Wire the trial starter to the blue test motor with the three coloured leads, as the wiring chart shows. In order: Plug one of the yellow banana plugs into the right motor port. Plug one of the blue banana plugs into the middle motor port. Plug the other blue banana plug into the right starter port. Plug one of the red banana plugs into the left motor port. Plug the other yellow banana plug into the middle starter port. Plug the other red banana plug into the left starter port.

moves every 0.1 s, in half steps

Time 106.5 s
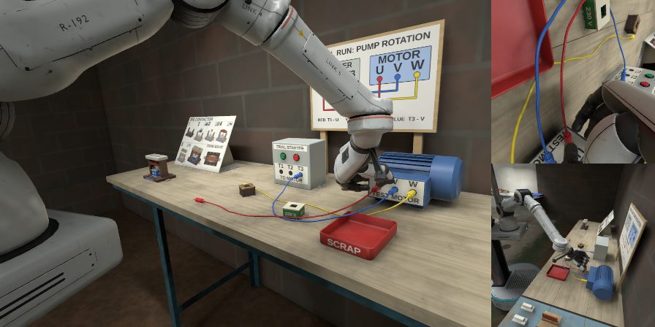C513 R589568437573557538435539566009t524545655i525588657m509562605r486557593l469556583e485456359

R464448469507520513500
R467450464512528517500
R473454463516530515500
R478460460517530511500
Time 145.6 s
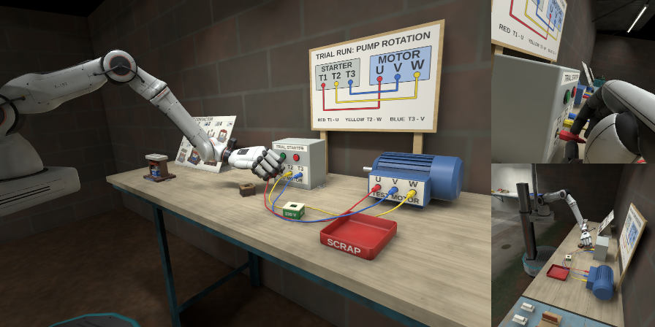C513 R526573498566575504560450438000t525549654i526580656m509562604r486557593l470556584e401466479

Rt502519491i503483490r500500496
Rt502518492i503482490m500500495r500500496l501501496
Rm500500496r500500496
R497498500m500500496r500501496l500501497
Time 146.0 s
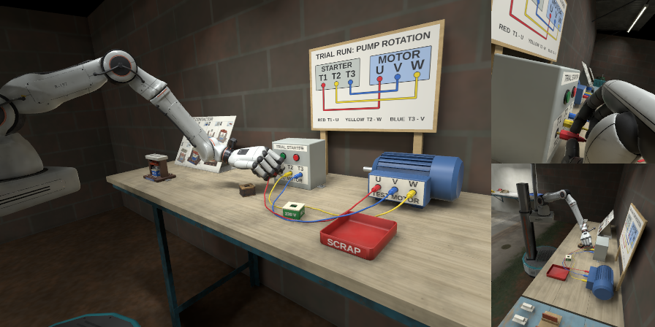C513 R526573498566575504560450438000t524551653i527580656m509562597r486557587l470557579e401466479

Rm500500496r500501496l500501497
Rm500500496r500501496l500501497
R499496502m500500496r500501496l500501497
R502496504m500501496r500501497l500501497
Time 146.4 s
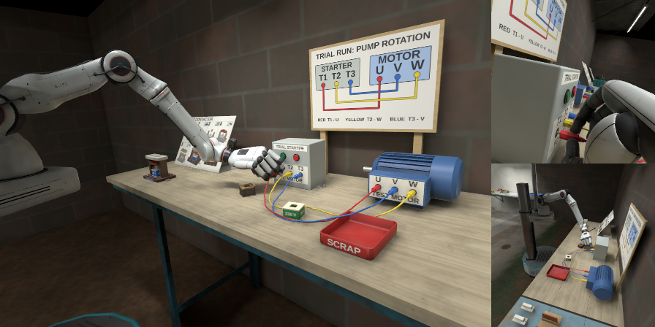C513 R526573498566575504560450438000t524551653i527580656m509562593r486558583l470558575e401467479

R505496507
R507496511m500502498r499502498
R510496516
R512496517
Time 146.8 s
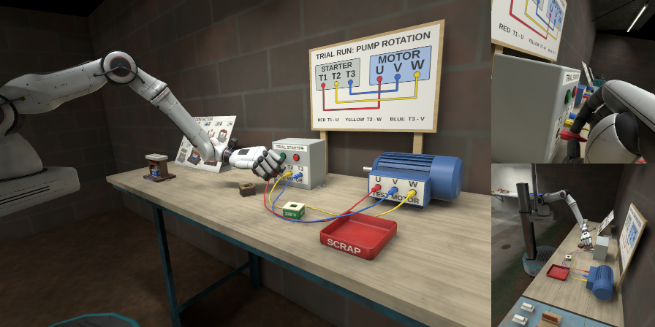C513 R527573498566575504560450438000t523552653i527580656m509564589r486560580l469559573e402468479

R512494517
hold
hold
hold
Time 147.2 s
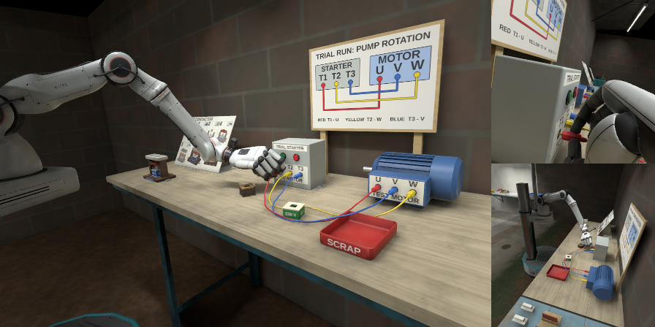C513 R527573499566575504560450437000t521552652i527580656m509564589r486560580l469559573e402468479

R504496508t503509497i502490496
R498496503t501500500i500499500
R499498502t500499500i500501500
R499498502t500499499
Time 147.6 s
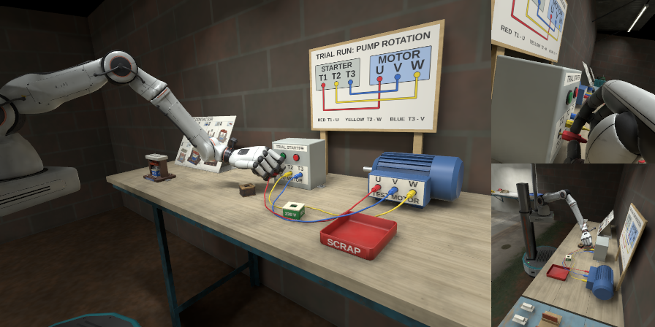C513 R527573499566575505560450438002t521550653i526582657m509564589r486560580l469559573e401467479

R497498498t500498499i500501499
R492496494t500498500i500501499
hold
Rt500499500i500501500
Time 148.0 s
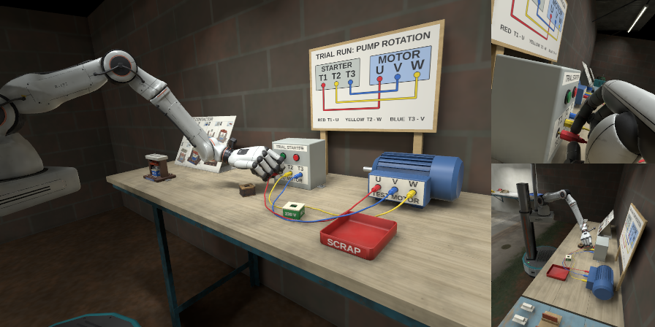C513 R526573499566575504560450438004t521548653i526583656m509564589r486560580l469559573e401466479

R498498496t500501500m500500501r500500501l500500501
Rt501501500i499502500m500499504r500499502l500499502
Rr500499502
Rt503499502i500497501m500498515r500497513l502497511
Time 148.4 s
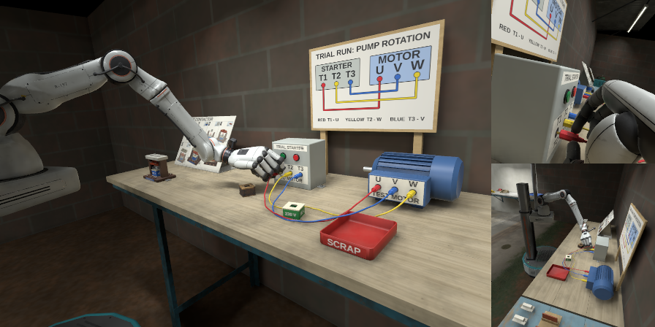C513 R526573498566575504560450438004t522549653i526585656m509563593r486559582l469558575e401466479

Ri500496501
Ri500496500
Ri500495500
Ri500495500
